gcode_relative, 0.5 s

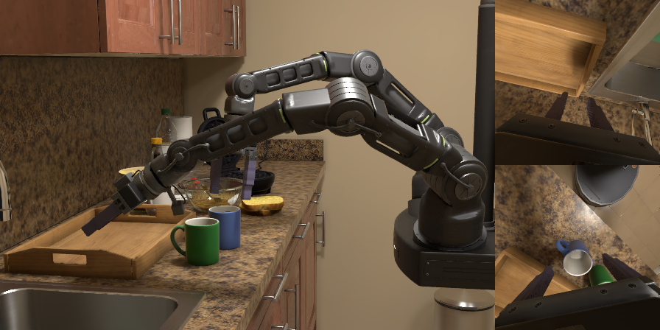R 583 85 137, 9 14 -98, -80 59 1, 110. L 817 365 113, 80 0 -60, 0 100 0, 44. Camera 223 1633 455, 20 -97 -16, -98 -20 -1

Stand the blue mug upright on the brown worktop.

T1 G91 G1 X7.0 Y9.3 Z-4.1 A-0.1 B-0.4 C3.0 S110.0
T2 G91 G1 X9.6 Y6.1 Z-3.8 A0.2 B-2.5 C0.4 S44.5
